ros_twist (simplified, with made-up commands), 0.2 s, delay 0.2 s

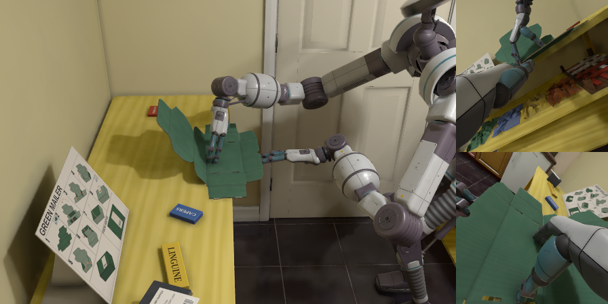R 868 -49 819, 15 -1 -99, 17 99 2, 119, tips 20 -15 151, 29 130 153, 5 130 153. L 612 7 725, 47 0 -88, -88 -1 -47, 34, tips 73 -128 92, 37 -177 119, 6 -188 129. Base. Camera 834 1729 1902, 0 -85 -52, -100 1 -1

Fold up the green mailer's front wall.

right_twist: {linear: {x: 0.002, y: 0.001, z: -0.003}, angular: {x: 0.00, y: 0.00, z: 0.00}}
right_gripper: {position: 0.119}
right_thumb: {thumb_x: 0.000, thumb_y: 0.000, thumb_z: 0.000}
right_index: {index_x: 0.000, index_y: 0.000, index_z: 0.000}
right_middle: {middle_x: 0.000, middle_y: 0.000, middle_z: 0.000}
left_twist: {linear: {x: 0.027, y: 0.004, z: 0.126}, angular: {x: 0.01, y: 0.44, z: 0.00}}
left_gripper: {position: 0.035}
left_thumb: {thumb_x: 0.000, thumb_y: 0.000, thumb_z: 0.000}
left_index: {index_x: 0.000, index_y: 0.000, index_z: 0.000}
left_middle: {middle_x: 0.000, middle_y: 0.000, middle_z: 0.000}
cmd_vel: {linear: {x: 0.000, y: 0.000}, angular: {z: 0.00}}
